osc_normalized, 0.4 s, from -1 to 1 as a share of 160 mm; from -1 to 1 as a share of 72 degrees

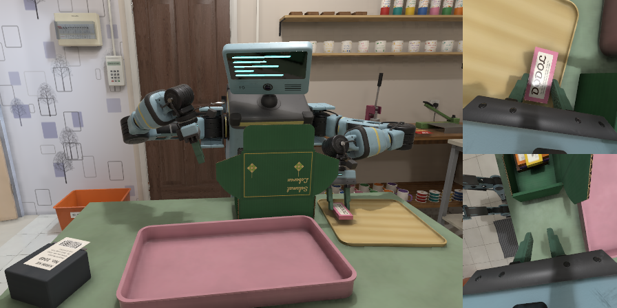R 445 -287 203, 0 28 -96, 100 0 0, 30. L 506 172 34, 42 -4 -91, -7 -100 1, 44. Base. Camera 1382 -257 472, -96 7 -27, 8 100 -1

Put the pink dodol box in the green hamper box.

[0.000, 0.000, 0.000, 0.000, 0.000, 0.000, 0.46, -0.245, -0.087, 0.417, 0.006, 0.003, 0.037, 0.28, 0.000, 0.000, 0.000]
